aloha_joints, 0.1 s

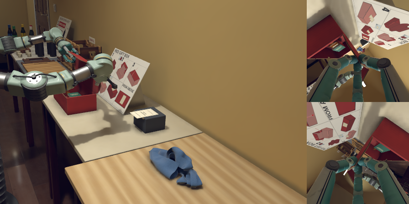R joints 78 35 -54 49 -91 93 -13, 689 -200 199, 25 83 -50, -97 20 -15, 1, tips 0 -10 147, 5 6 146, -6 5 145. L joints 79 36 -57 51 -88 90 -11, 687 200 200, 26 -83 -50, 97 21 15, 1, tips 0 10 147, 5 -5 146, -6 -4 146. Torso joints 285. Base. Camera 169 -1548 635, 49 79 -36, 86 -51 5
[1.376, 0.629, -0.989, 0.890, -1.532, 1.569, -0.188, 0.01, 0.000, 0.010, 0.147, 0.005, -0.005, 0.146, -0.006, -0.004, 0.146, 1.367, 0.605, -0.937, 0.855, -1.591, 1.617, -0.220, 0.01, 0.000, -0.010, 0.147, 0.005, 0.006, 0.146, -0.006, 0.005, 0.145, 0.285, 0.000, 0.000, 0.000]

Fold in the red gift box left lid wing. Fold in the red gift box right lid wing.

[1.267, 0.703, -0.884, 1.121, -1.564, 1.432, 0.108, 0.00, 0.000, -0.003, 0.140, -0.009, 0.005, 0.135, 0.009, 0.006, 0.136, 1.276, 0.683, -0.873, 1.080, -1.587, 1.481, 0.066, 0.00, 0.000, 0.005, 0.139, -0.009, -0.005, 0.135, 0.007, -0.004, 0.135, 0.286, 0.000, 0.000, 0.000]
